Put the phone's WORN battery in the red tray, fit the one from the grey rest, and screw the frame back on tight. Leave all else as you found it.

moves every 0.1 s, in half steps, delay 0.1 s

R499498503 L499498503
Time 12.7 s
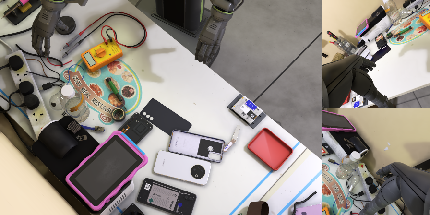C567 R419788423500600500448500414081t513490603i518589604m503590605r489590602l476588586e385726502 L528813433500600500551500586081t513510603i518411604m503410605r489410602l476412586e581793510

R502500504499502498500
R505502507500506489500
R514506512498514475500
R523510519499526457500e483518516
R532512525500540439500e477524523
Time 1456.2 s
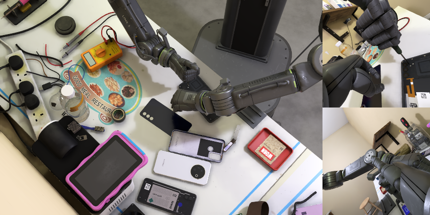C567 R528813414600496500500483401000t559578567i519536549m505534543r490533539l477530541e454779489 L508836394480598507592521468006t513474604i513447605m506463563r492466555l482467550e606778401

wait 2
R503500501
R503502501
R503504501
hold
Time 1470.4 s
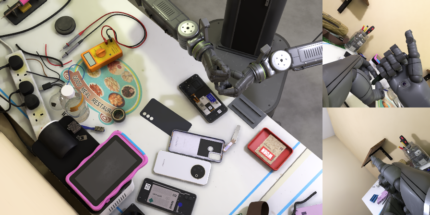C567 R547789396594496467466483407000t559577567i519535549m505534543r490533539l477530541e473802493 L532805399401500516516500599002t514474590i516454592m506463562r492466555l482467550e648808441

Lt501490495r500500497
Lt501490496i502509495m500500497l500500498
Lr500500498l501500498
Lm500500497r500500498
Lr500500498l500500498
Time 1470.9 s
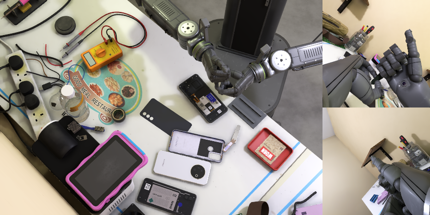C567 R548789396594496467466483407000t559577567i519535549m505534543r490533539l477530541e473802493 L532805399401500516516500599001t514472590i516455591m506463558r492467552l483467547e648808441

hold
Lm500500498r500500498l500500498
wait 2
Lm500500498r500499499l500499499
hold
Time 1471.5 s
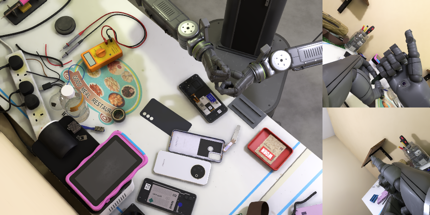C567 R548789396594496467466483407000t559577567i519535549m505534543r490533539l477530541e473802493 L532805399401500516516500599001t514472590i516455591m506463553r492466548l482466543e648808441

hold
L503498501
Lm500499499r499499499l500499499
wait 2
Ri500501502m499500502r500500502l500501502
Ri499503515m499501519r500500518l500503514
Ri500516530m499515538r500511536l499513525
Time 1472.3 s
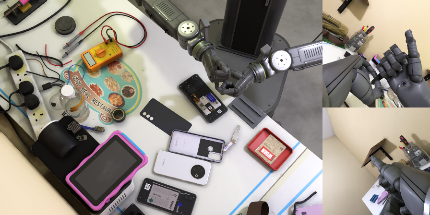C567 R548789396594496467466483407000t559577567i519536551m504534545r490533541l477530543e473802493 L532805398401500516516500599001t514472590i516455591m506462552r491465547l482465543e648808441

Ri500522529m500527539r499524539l498518525
Rt496502500i501523519r499522525l498518516
Ri500511506m500515509r499515510l499510507
Rt497502500
